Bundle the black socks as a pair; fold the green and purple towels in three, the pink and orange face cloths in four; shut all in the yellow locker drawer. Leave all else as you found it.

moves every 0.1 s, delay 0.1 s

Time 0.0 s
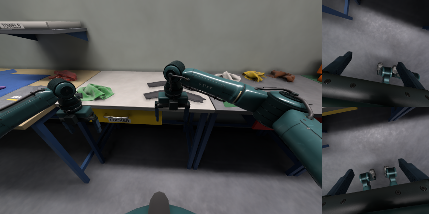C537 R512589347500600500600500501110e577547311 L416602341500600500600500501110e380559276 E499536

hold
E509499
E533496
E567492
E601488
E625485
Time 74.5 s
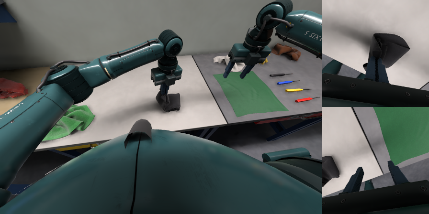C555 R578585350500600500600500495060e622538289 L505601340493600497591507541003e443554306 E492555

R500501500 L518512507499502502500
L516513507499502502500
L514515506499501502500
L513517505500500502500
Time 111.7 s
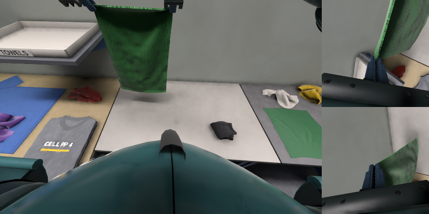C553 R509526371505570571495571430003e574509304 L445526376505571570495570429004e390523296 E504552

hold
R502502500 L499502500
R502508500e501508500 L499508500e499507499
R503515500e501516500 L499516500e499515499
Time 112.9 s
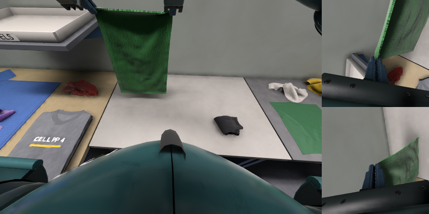C553 R510528371505570571495571430003e574510305 L445528376505571570495571429004e390524295 E504552

R502520500e501520499 L499520499e500521500
R503519500e501520499 L499519499e500520500
R502514500e500518499 L499515500e501518500
R502507500e500511499 L499507500e501510500
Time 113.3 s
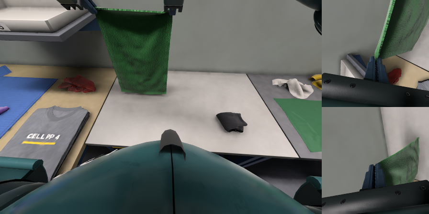C553 R509528371505570571495571430003e574510305 L445528376505571570495571429004e390523296 E504552

hold
L499499499
hold
hold
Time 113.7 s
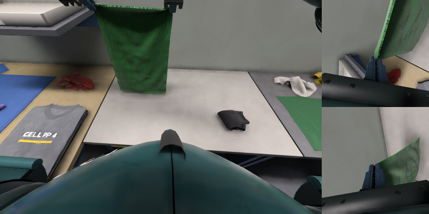C552 R509526371505570571495571430003e574509304 L445526376505571570495571429004e390522296 E504552

hold
hold
hold
hold
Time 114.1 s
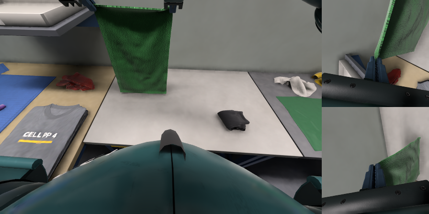C552 R509526371505570571495571430003e574509304 L445526376505571570495571429004e390523296 E504552

hold
hold
hold
hold
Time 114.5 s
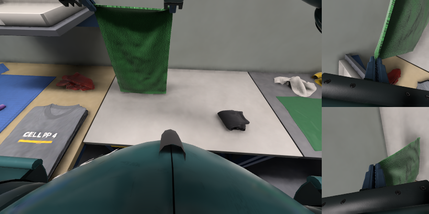C552 R509526371505570571495571430003e574509304 L445526376505571570495571429004e390523296 E504552

hold
hold
hold
hold
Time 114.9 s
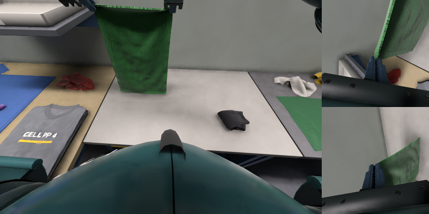C552 R509526371505570571495571430003e574509304 L445526376505571570495571429004e390523296 E504552

hold
hold
hold
hold
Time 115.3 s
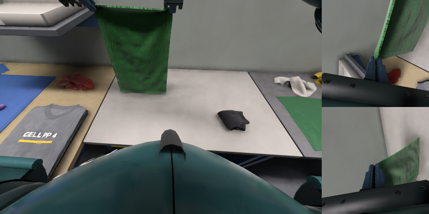C552 R509526371505570571495571430003e574509304 L444526376505571570495571429004e390523296 E504552

hold
R501506491498501500500 L500508490500500501500
R499513482497501500500 L501515481499500501500
R498518476495500500500 L500519476496500501500
R499519476494500500500 L499520476494500500500
